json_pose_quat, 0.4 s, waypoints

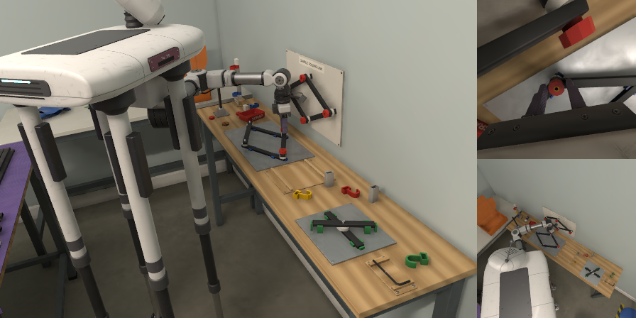R 653 -298 51, 0 -1 -100, -90 -44 1, 37. Base. Camera -803 -767 723, 80 38 -47, 39 -92 -9
{"arm": {"position": [0.653, -0.298, 0.051], "rotation": [0.006, 0.849, -0.529, 0.004], "gripper": 0.037}, "base": [0.000, 0.000, 0.000]}

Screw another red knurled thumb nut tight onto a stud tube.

{"arm": {"gripper": 0.001}}
